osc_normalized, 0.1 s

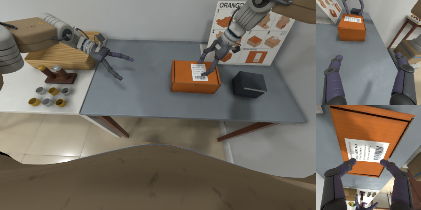R 507 -194 926, 1 30 -95, -100 -8 -4, 59, tips 0 -39 146, 0 37 147. L 475 172 940, -22 -87 -44, -97 15 20, 126, tips 0 74 146, 0 -74 147. Base. Head 3 63. Camera 87 3 1338, 45 2 -89, 4 -100 0

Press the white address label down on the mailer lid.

[0.003, 0.000, 0.006, 0.000, 0.000, 0.000, 0.07, 0.000, 0.000, 0.000, 0.000, 0.000, 0.000, 0.000, 0.000, 0.000, 0.000, 0.000, 0.000, -1.00, 0.000, 0.000, 0.000, 0.000, 0.000, 0.000, 0.000, 0.000, 0.000, 0.000, 0.000]
